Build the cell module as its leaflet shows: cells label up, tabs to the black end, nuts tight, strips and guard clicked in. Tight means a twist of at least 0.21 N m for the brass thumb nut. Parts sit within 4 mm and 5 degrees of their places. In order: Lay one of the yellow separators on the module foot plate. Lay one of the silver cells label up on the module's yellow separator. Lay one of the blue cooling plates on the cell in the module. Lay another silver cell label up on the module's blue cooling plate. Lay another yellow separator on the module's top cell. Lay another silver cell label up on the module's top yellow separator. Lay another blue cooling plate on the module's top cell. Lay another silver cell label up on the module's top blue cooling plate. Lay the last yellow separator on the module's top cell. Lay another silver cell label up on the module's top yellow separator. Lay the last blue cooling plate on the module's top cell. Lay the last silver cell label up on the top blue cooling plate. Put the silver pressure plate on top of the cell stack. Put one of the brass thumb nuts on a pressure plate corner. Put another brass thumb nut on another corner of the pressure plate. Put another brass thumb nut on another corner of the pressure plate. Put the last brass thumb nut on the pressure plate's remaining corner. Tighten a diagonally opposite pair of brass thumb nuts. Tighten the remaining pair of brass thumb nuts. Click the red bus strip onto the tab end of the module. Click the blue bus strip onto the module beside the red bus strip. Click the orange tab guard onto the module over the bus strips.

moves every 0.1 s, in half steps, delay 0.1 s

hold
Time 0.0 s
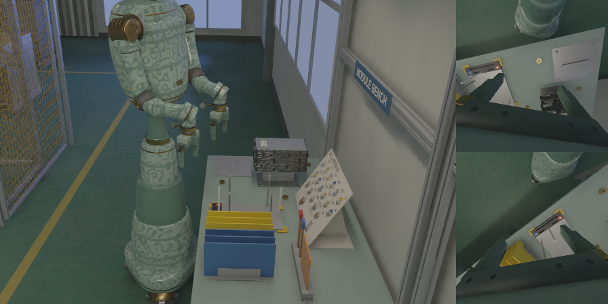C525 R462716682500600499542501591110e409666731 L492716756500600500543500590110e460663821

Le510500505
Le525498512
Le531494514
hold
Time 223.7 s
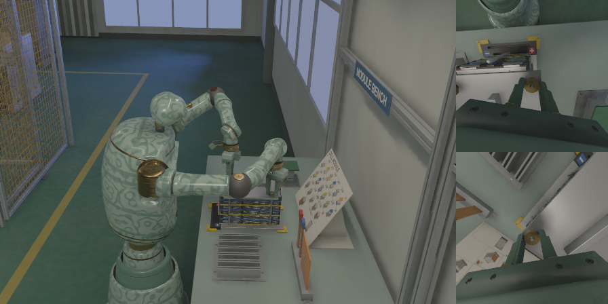C525 R552745665500600500420500560029e514701605 L507745706499600499531501595029e488673774

hold
R500500500500500500515 L500498500500500498516
hold
hold
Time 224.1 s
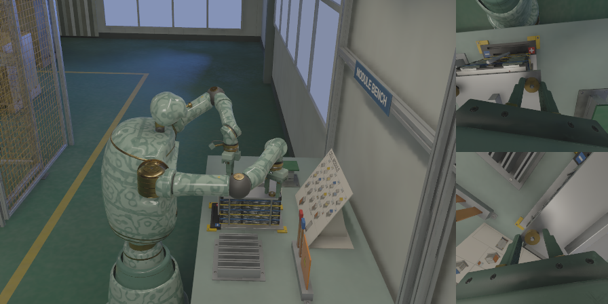C525 R552745665500600500420500560044e514701605 L507745706500600499531500595045e488673774

R498498500
R498484500500496498500 L498484500500498500500
R496458498500492498500 L500460502500492500500
R490454495500468500500 L506456504500470500500
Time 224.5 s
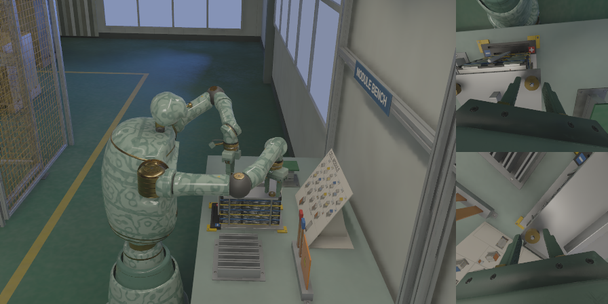C525 R552741665500600500418500558044e514698604 L507741707500600499529500596045e486671775

R481474491498434500500 L513476509500438502500e492488501
R477492486498410500500 L521492511500414502500
R473498484500398502500 L525496514500402500500
R471496484500396502500 L525498516500398500500
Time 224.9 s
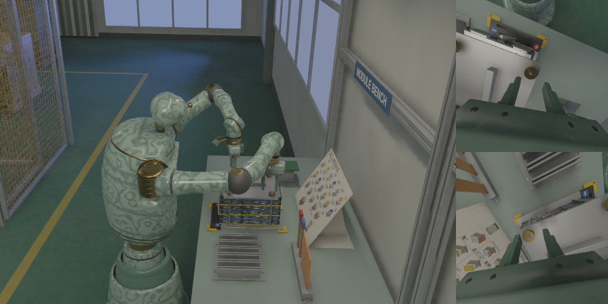C525 R547738662500600500400500499044e513693600 L512738709500600500470500595045e485670776

R471496486500394500500 L525498516498396500500
R473498486500394500500 L525498516498398500500
R473496484500396502500 L525498514500398500500
R473496484498396502500 L525498514500398500500
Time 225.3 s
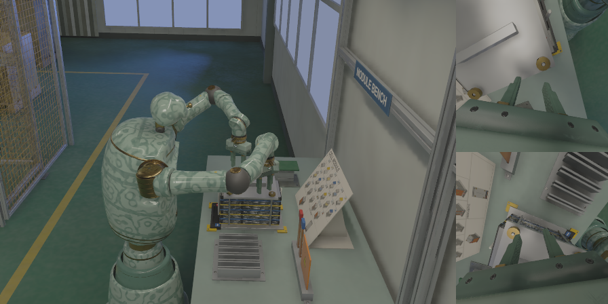C525 R541737659500600500432500426044e512689593 L517738713500600499411500545045e485673777

R473496484500394500500e492486475 L525498516500398500500
R473496486500396500500e492490475 L525498516500398500500
R473496484500396500500 L525498516500398500500
R473498484500394500500 L525498516500398500500
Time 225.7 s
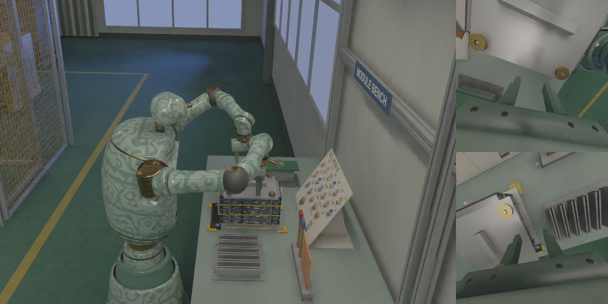C525 R536737656501600500506500400044e510685588 L523737716500600499405500469045e486675778

R473498484500394500500 L525498514500398500500e502502498
R471498486500394502500 L525498512500396500500
R472496492500394502500 L526496508500396500500
R474498500500394500500 L524498500500398500500
